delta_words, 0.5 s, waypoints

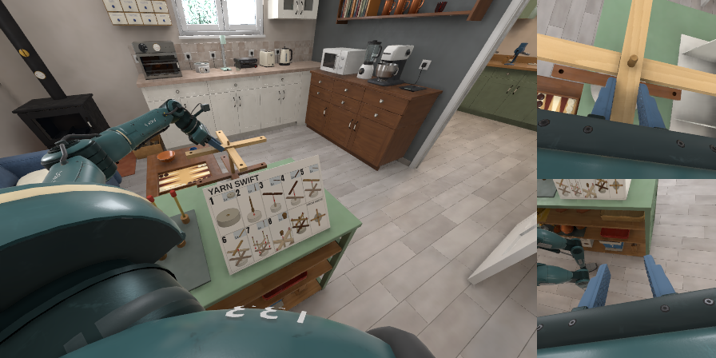R 599 276 81, -54 68 50, 69 0 73, 48. L -202 371 649, 56 78 28, 45 0 -89, 29. Base. Head 34 40. Camera 622, 0 64 77, 100 0 0

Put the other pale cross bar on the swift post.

R left 1 up 1 L right 1 down 5 tipaway 2 tipright 3 close 29 B499500500 E500500
